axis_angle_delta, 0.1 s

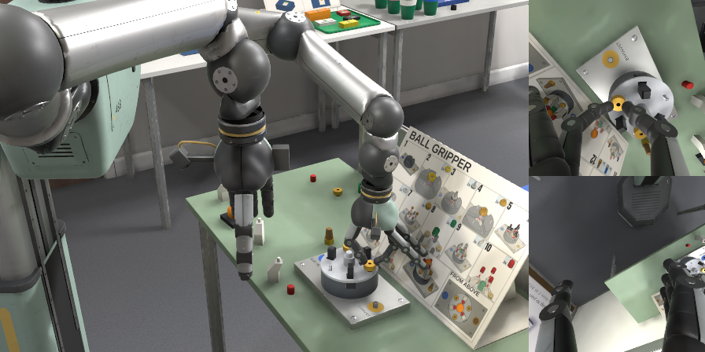R 359 -303 395, 0 0 -100, 0 100 0, 126, tips 0 -75 145, 23 74 147, 0 74 147, -23 74 147. L 565 79 92, -3 2 -100, -99 15 3, 11, tips 0 16 145, 23 -103 129, 0 -12 145, -23 -103 129. Base. Camera 440 -1092 897, -6 88 -46, 100 5 -4

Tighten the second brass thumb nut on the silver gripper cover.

right position: 0.2 0.0 0.0; rotation: 0.28 0.96 0.07 0.1; index: 0.0 0.0 0.0
left position: -0.3 0.1 -1.0; rotation: -0.03 0.04 -1.00 28.5; gripper: 1.3; thumb: 0.0 -0.1 -0.1; index: 0.0 0.0 0.0; middle: 0.0 -0.3 0.3; ring: 0.0 0.1 0.0
base: 0.0 0.0 0.0
